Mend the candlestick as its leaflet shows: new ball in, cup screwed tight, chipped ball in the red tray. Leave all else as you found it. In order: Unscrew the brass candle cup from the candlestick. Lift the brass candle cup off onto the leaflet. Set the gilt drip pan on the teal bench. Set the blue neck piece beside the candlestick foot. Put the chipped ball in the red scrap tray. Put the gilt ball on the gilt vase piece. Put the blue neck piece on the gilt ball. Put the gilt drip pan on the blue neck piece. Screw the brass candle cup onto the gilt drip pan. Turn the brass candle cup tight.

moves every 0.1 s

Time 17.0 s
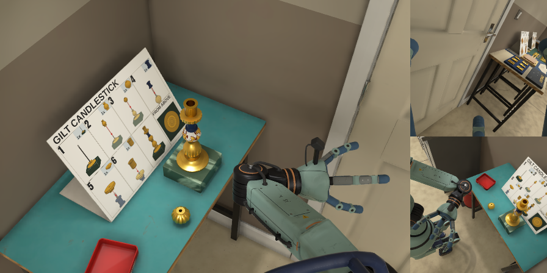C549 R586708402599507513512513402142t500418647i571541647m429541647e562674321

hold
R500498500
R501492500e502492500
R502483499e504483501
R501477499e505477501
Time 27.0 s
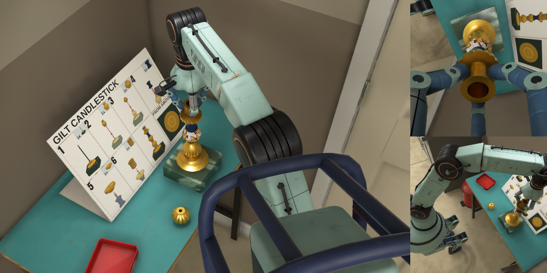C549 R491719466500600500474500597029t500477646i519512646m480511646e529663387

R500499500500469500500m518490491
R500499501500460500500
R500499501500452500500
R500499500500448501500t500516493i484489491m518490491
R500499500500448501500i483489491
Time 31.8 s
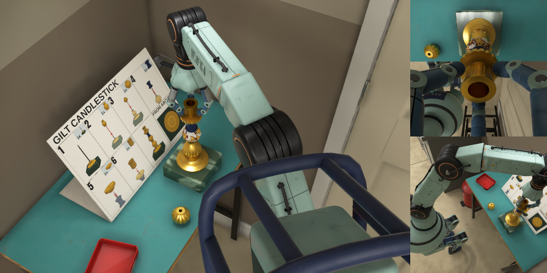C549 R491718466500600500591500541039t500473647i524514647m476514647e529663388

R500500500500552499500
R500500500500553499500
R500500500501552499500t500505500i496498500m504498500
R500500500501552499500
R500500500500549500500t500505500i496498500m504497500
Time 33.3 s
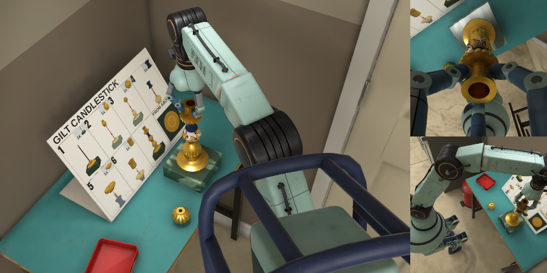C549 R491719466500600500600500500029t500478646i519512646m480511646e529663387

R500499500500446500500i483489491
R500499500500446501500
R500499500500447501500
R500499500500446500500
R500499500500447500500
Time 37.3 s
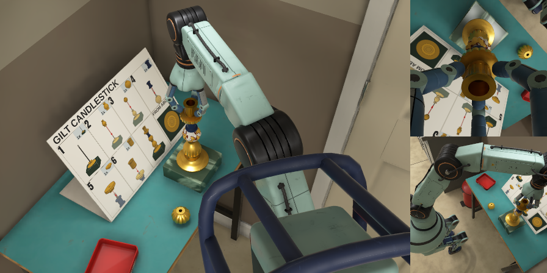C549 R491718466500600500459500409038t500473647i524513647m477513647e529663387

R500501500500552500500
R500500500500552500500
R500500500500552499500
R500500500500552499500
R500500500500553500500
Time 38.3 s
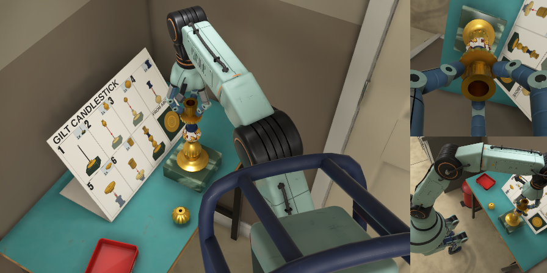C549 R491718466500600500432500574039t500472647i524514647m476513647e529663387

R500500500500552499500
R500500500500553499500
R500500500500552500500
R500500500500552500500
R500500500500551500500
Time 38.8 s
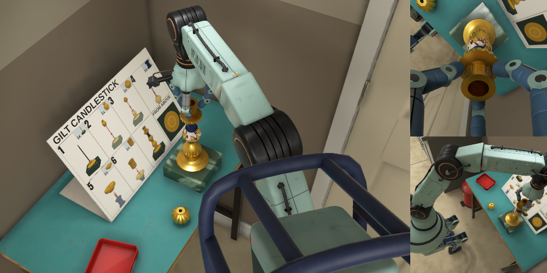C549 R491718466500600500525500597039t500472647i524514647m476513647e529663388

R500500500500552500500
R501500500500553499500
R500500500500551499500
R500501500501552500500
R500500500501552500500
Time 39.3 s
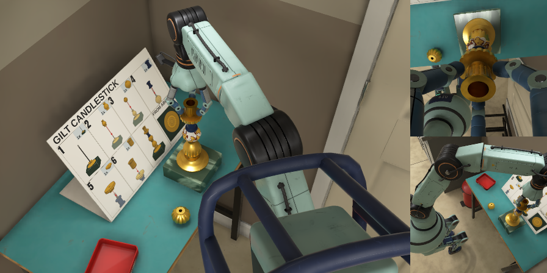C549 R491718466500600500595500532039t500472647i524514647m476513647e529663387

R500499499500552499500
R500500500500552499500
R500501500500552500500t500505500i495497500m505498500
R500500500500552500500
R500499500500549499500t500505500i495497500m505498500
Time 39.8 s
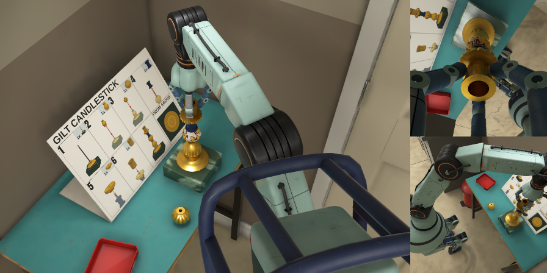C549 R491718466500600500579500439032t500476647i521512647m479513647e529663387

R500500500500531499500t500501500i499499500m501499500
R500500500500510500500t500507497i491496496m508494496
Rt500512495i484493492m515490492
R500500500500496500500t500516493i479490489m519487489
R500500500500477500500
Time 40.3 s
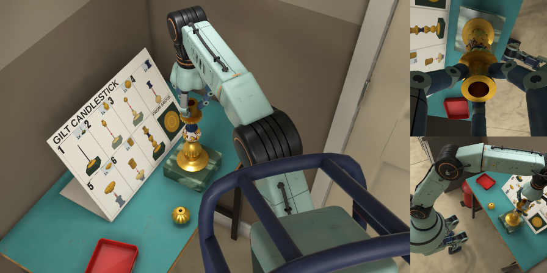C549 R491718466500600500572500431029t500478646i519511646m480511646e529663388

R500499499500457500500
R500499499500448501500m520490490
R500499499500447501500
R500499499500446501500
R500499499500446500500
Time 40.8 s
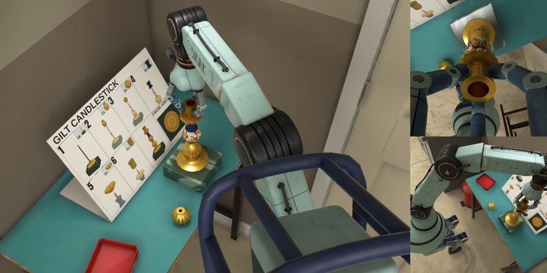C549 R491718466500600500598500521029t500478646i519511646m480511646e529663387

R500499499500446500500
R500499499500447501500
R500499499500447501500
R500499500500446500500
R500499500500446500500
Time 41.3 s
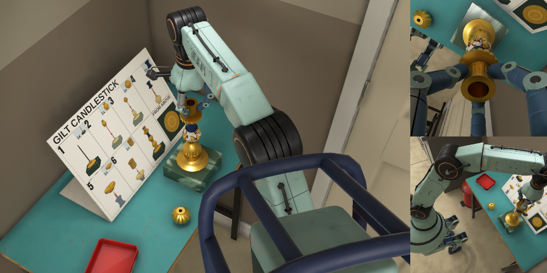C549 R491718466500600500534500594029t500478646i519511646m480511646e529663387

R501499500499447500500
R501499500499446501500
R501499500500446501500
R500499500500446500500
R500499500500446500500
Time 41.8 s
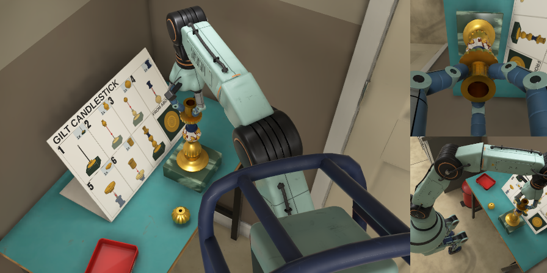C549 R491718466500600500438500578029t500478646i519511646m480511646e529663387

R500499500500446501500
R500499500500446501500
R500499500500447500500
R500499500500447500500
R500499500499446500500i481490490m521491489
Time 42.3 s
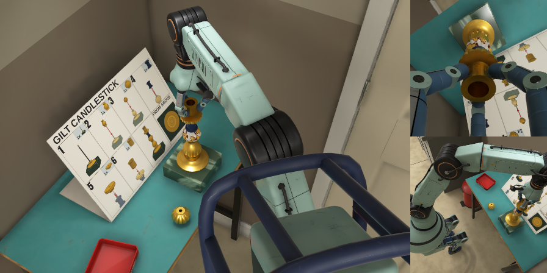C549 R491718465500600500401500489029t500478646i519511646m480511646e529662387

R500499500499446500500
R500499500500446500500
R500499500500447501500
R500499500500447501500
R500499500500447500500
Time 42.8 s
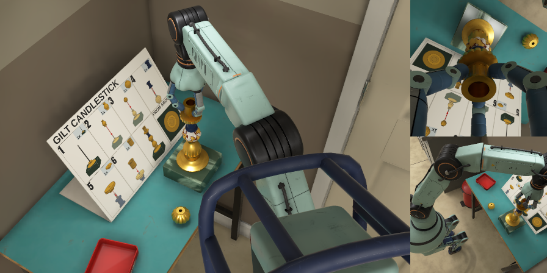C549 R491718466500600500457500410029t500478646i519511646m480511646e529663387

R499499500500446500500
R499499500500450500500
R500499500500469500500
R500499499500489500500
hold
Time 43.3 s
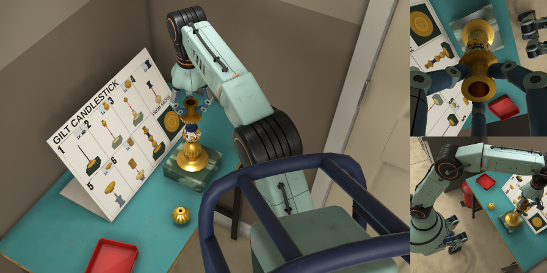C549 R491718466500600500514500401029t500478646i519511646m480511646e529663387

hold
Rt500511495i485493493m515493493
R500499499500501500500t500504499i495498498m505497498
Rt500499500i501500500m499500500
R500499500500502500500t500497500i503502500m497502500
R500500500500507500500t500496500i503502500m497502500
R500500500500516500500
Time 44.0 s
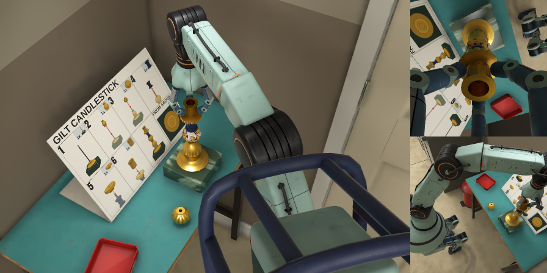C549 R491718466500600500509500400035t500474647i522512647m478513646e529663387

R500500500500532500500i502501500
R500500500500545500500i501501500
R500500500500551500500
R500500500500552499500
R500500500500552499500
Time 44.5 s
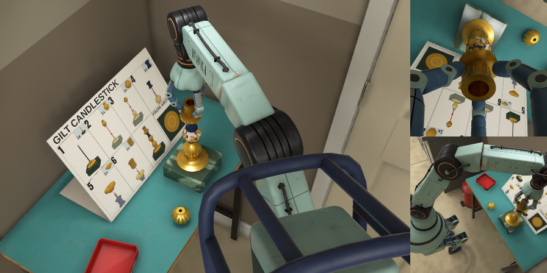C549 R491717466500600500434500424039t500473647i524513647m476514647e529663387

R500500500500552500500
R500500500500552500500
R500500500500552500500
R500500500500552499500
R500500500500552499500
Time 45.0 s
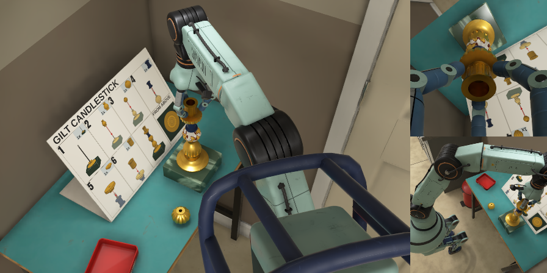C549 R491717466500600500401500514039t500473647i524514647m476514647e529663387

R500500500500552500500
R500500500500552500500
R500500500500552500500
R500501500500552500500
R500500500500552500500
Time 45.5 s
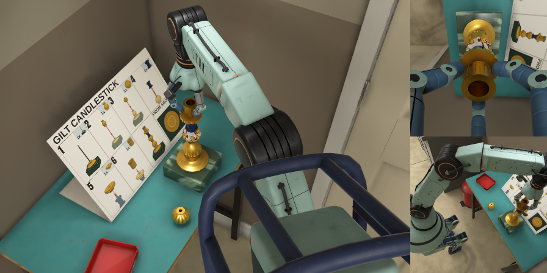C549 R491718466500600500457500590039t500473647i524514647m476514647e529663387

R500500500500552499500
R500500500500552499500
R500500500500552500500
R500500500500552500500
R500500500500552499500
